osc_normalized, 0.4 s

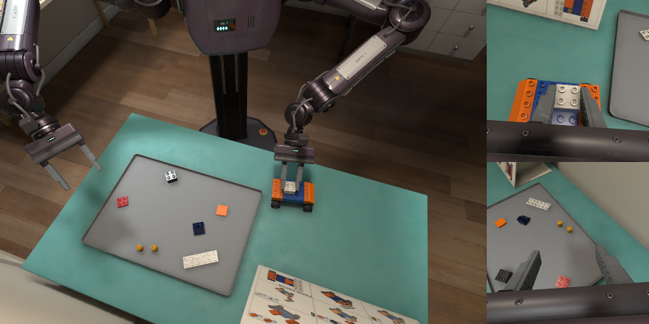R 491 -462 204, 67 38 -64, 49 -87 0, 72. L 562 76 76, 74 -24 -63, -31 -95 1, 31. Base. Camera 883 -130 807, -50 10 -86, 20 98 0

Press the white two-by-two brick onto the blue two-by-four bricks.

[0.000, 0.000, 0.000, 0.000, 0.000, 0.000, -0.32, -0.002, 0.001, -0.021, 0.006, 0.010, -0.003, 0.63, 0.000, 0.000, 0.000]
